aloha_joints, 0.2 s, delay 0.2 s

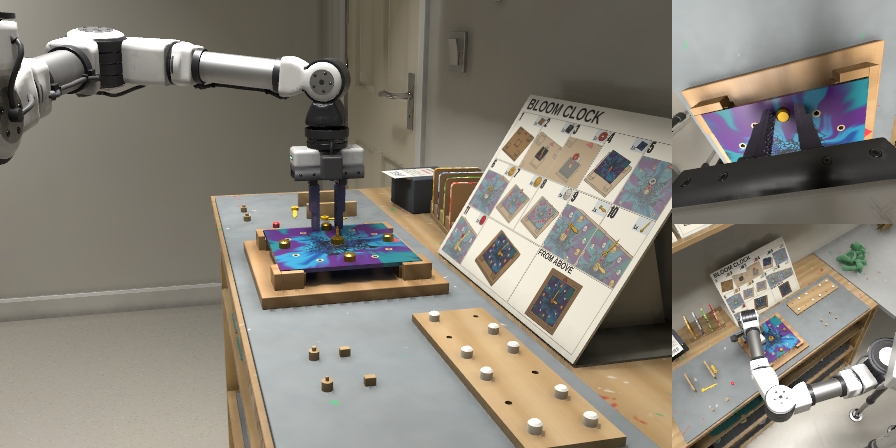R joints -48 98 94 102 83 84 66, 746 -24 889, 0 0 -100, 87 -50 0, 26. Torso joints 616. Base. Camera 42 -823 1182, 65 71 -27, 74 -67 0
[-0.843, 1.707, 1.642, 1.783, 1.452, 1.472, 1.160, 0.24, 0.616, 0.000, 0.000, 0.000]

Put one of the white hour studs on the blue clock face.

[-0.802, 1.749, 1.597, 1.804, 1.404, 1.504, 1.096, 0.29, 0.616, 0.000, 0.000, 0.000]
